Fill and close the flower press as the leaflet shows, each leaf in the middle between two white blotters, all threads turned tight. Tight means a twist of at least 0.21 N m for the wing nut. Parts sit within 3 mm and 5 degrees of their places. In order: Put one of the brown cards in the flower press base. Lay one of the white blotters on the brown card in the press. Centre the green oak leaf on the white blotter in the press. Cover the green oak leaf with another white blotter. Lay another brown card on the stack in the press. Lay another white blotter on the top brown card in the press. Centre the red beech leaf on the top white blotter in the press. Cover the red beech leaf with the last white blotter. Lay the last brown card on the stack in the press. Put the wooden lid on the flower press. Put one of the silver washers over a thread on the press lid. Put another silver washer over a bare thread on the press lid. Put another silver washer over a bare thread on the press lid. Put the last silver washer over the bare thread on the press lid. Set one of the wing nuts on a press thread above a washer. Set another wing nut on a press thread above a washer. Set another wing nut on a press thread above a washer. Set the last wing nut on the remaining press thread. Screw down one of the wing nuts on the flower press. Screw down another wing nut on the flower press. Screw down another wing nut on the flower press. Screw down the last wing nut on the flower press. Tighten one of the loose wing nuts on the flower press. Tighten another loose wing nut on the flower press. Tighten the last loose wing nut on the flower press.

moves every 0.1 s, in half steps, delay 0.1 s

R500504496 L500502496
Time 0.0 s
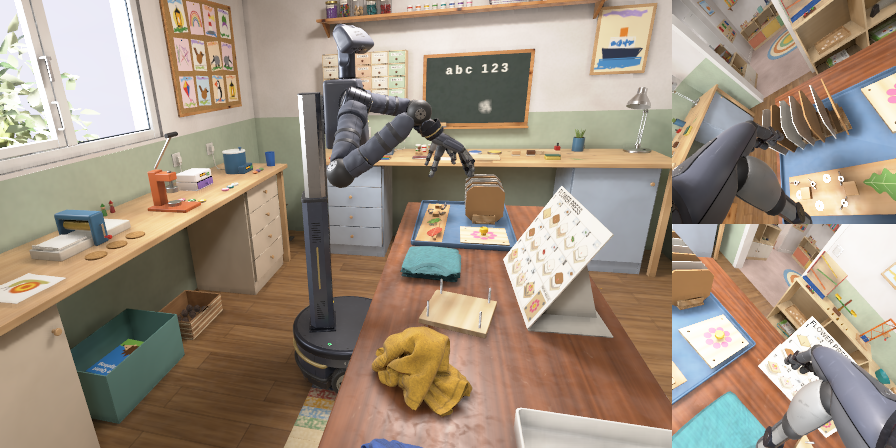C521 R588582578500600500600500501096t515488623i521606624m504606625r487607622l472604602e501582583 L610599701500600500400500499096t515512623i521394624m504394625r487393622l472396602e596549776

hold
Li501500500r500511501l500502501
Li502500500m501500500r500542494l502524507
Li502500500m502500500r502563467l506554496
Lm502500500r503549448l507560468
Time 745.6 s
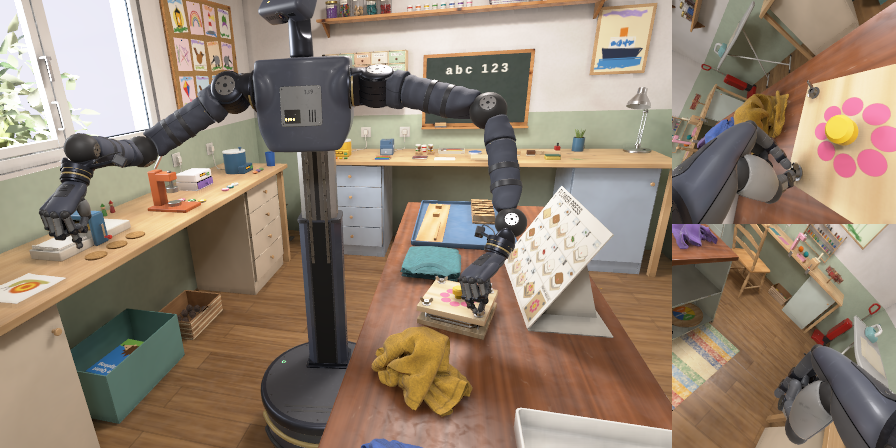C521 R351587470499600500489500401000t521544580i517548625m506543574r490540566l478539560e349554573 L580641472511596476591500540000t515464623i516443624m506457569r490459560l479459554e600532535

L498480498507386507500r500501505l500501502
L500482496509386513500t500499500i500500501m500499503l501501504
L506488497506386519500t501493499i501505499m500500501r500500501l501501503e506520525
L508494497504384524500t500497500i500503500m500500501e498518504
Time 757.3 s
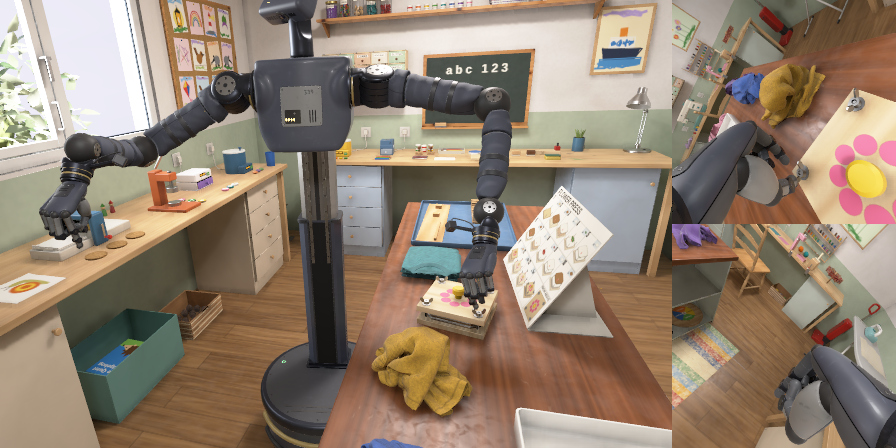C521 R351587470499600500489500401000t521544580i517548625m506543574r490540566l478539560e349554573 L580635472519597482568500573006t515468624i516438625m507456574r490459566l479461560e606528544

L425492545506518505500t501493498i501507498m500500499r500500498l500499499
L413504552506520505500t501488496i502512496m500500497r500500497l500500497
L413506550506520505500t500503501i500498501m500500501r500500501l500500501
L425510545506518505500t500499500i500500501m499500500r500500501l501500500
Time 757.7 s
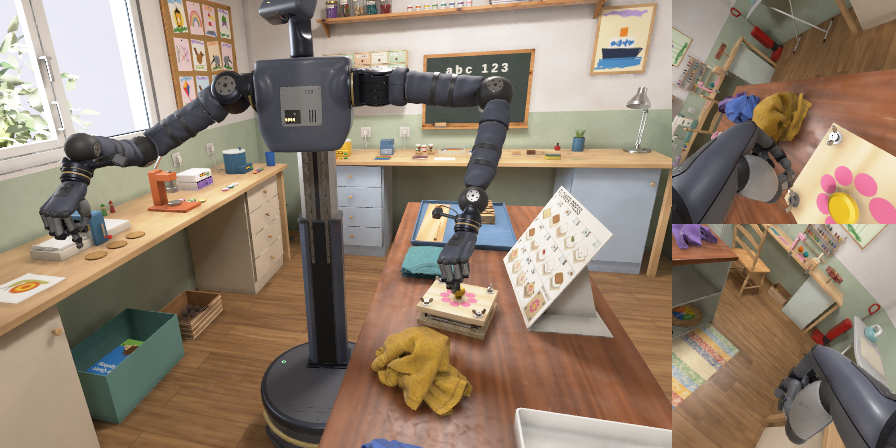C521 R351587470499600500489500401000t521544580i517548625m506543574r490540566l478539560e349554573 L565630481514598483576500565000t516459622i517447623m507456572r490460564l479460558e606522544

L440514534504514502500t499508502i499493502m499500502r500500502l500500502
L462524522504508502500m500500501r500500501
L483528510502504502500i499495501
L496520504t500502501m500500501
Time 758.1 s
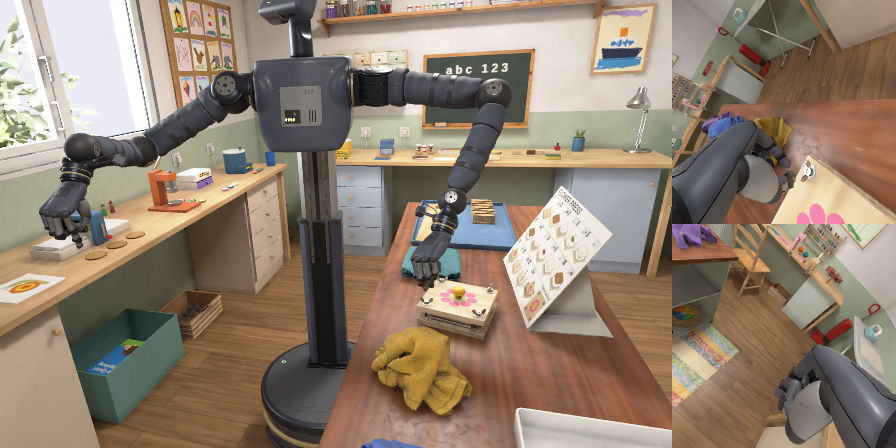C521 R350587470499600500489500401000t521544580i517548625m506543574r490540566l478539560e349554573 L552633488510598485582500557001t515465623i516442625m506456574r490460566l478461559e605525542

L500510502
hold
hold
L502514498500504500500
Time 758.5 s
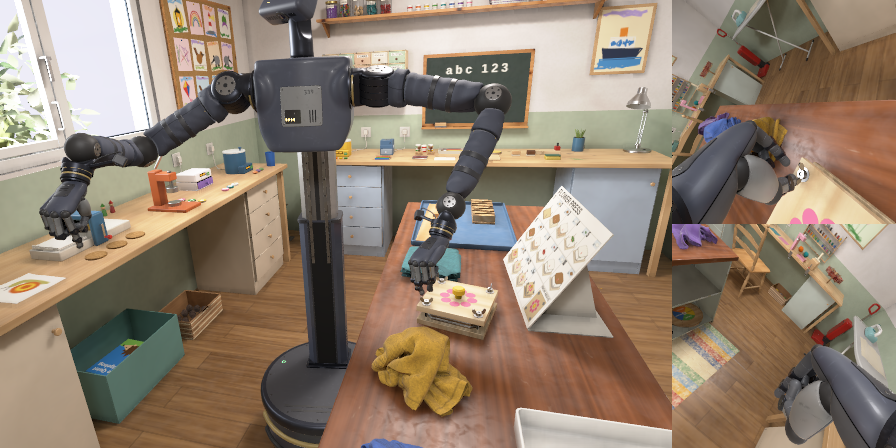C521 R351586470499600500489500401000t521544580i517548625m506543574r490540566l478539560e349554573 L552635489510598486583500556004t515467624i516440625m506456574r490460566l478461559e605527542

L502528498498508500500
L502536500
L502532500
L500520500
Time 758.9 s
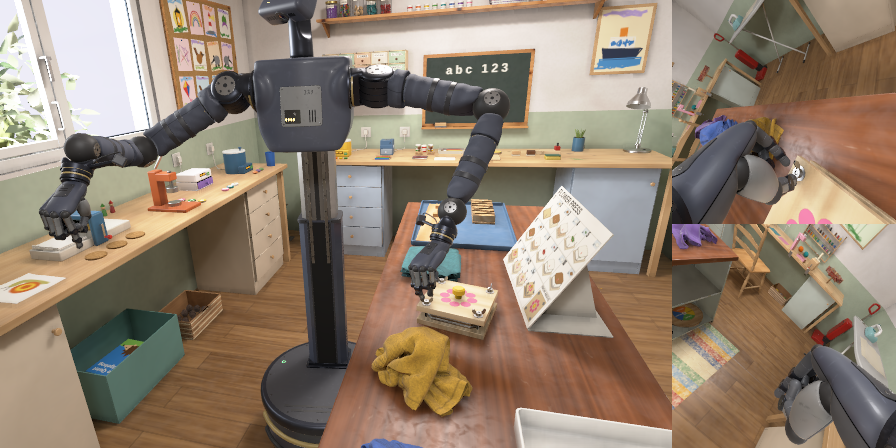C521 R350587470499600500489500401000t521544580i517548625m506543574r490540566l478539560e349554573 L552640489509598484585500553004t515467624i516440625m506456574r490460566l478461559e604531542

L500508500500504498500i500502500
L500504500500518498500t500494498i500503499m500500499
L500502498498532500500t501489497i501508497m500500497r500500497l501500498
L500502498498540500500t501484495i502511496
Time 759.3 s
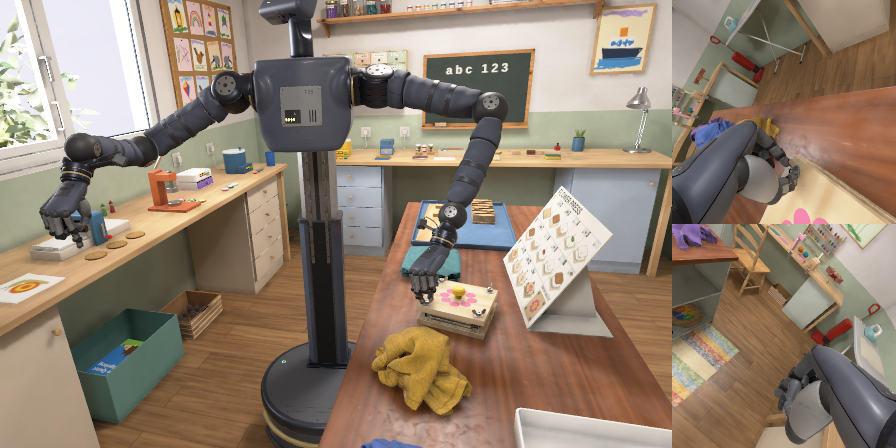C521 R351586470499600500489500401000t521544580i517548625m506543574r490540566l478539560e349554573 L552642489509598484587500549003t515467624i516442625m506456574r490460566l478461559e603532541

L500502498500542500500t500483495i502512496m500500497r500500497l501500497
L500504500500542500500t499483494i502513495m500500497r500500497
L498504500500542500500t497485494m500500497r500500497l501500498
L498504500502542500500t495490497i502508497m500500497r500500497l500500498
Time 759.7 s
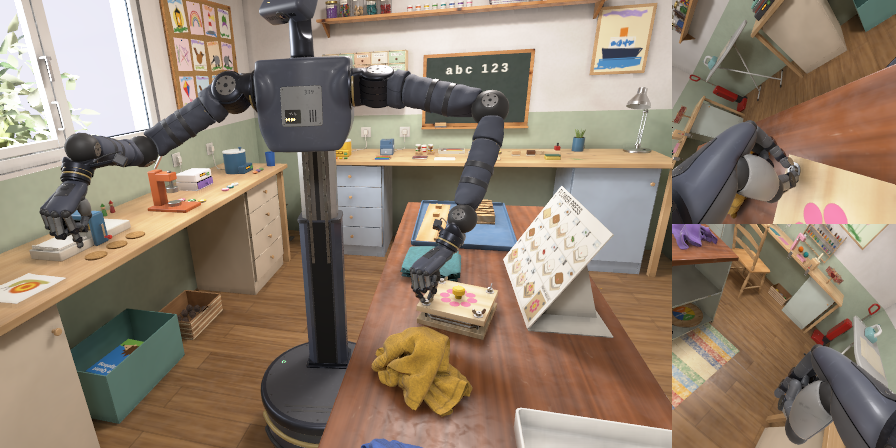C521 R351586470499600500489500401000t521544580i517548625m506543574r490540566l478539560e349554573 L552642489504598481598500521000t519464624i516443624m506456570r490460562l479461556e601531537

L498504500502540500500t493495499i501504499m500500497l500500498
L498504502502526500500t494494499r500499499l500499499
L498504502r500498500
Lt494492498i501506498
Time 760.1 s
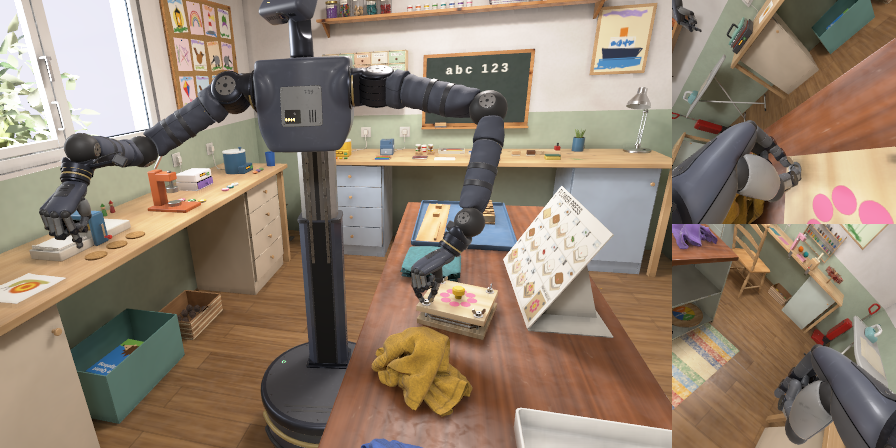C521 R351587470499600500489500401000t521544580i517548625m506543574r490540566l478539560e349554573 L552642488500598481600500497001t522464624i516442625m506456567r490460560l479460554e599531533

hold
L498504500500504502500t494493498r499500499l500500499
L496504498500518502500m500500499
L496504498502532500500t493494498i501505499r500499498l500499499
